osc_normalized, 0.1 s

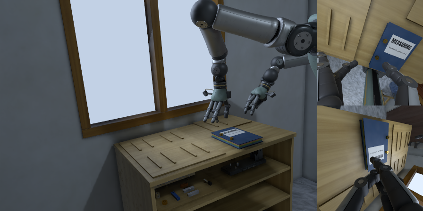R 439 252 119, -25 59 -76, -30 70 64, 0, tips 0 27 135, 23 9 155, 0 34 155, -23 9 155. L 299 456 147, 0 0 -100, 64 -77 0, 59, tips 0 39 145, 23 -101 131, 0 -37 147, -23 -103 129. Base. Camera -843 782 495, 98 -2 -22, -4 -99 -10

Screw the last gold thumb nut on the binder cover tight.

[0.000, 0.000, 0.000, 0.000, 0.000, 0.000, 1.00, 0.000, 0.000, 0.000, 0.000, 0.000, 0.000, 0.000, 0.000, 0.000, 0.000, 0.000, 0.000, -0.003, 0.003, 0.001, 0.000, 0.000, 0.000, 0.05, 0.000, 0.000, 0.000, 0.000, 0.000, 0.000, 0.000, 0.000, 0.000, 0.000, 0.000, 0.000, 0.000, 0.000, 0.000]
